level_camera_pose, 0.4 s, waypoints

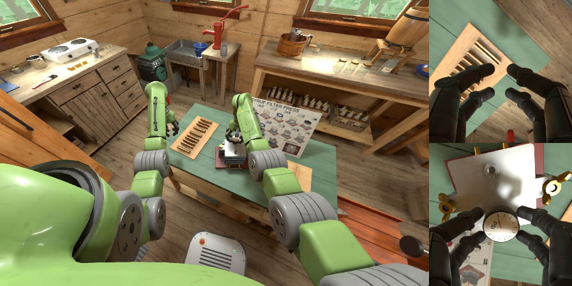R 122 664 522, 0 100 0, -99 0 17, 41, tips 19 -29 147, 18 29 147, -18 29 146, -18 -29 147. L -241 614 530, 0 100 0, -97 0 -23, 14, tips 18 15 146, 18 -15 146, -18 -15 147, -18 15 147. Base. Camera 834, 0 80 60, 100 0 0
R531666381500600500401500517041t500500500i500500500m500500500r500500500 L440654383500600500403500477014t500500500i500500500m500500500r500500500 B500500500

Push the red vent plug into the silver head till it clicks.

R531666380500600500401500517035t500505500i500495500m500495500r500505500 Lt500499500i500499501r500500499 B500501500
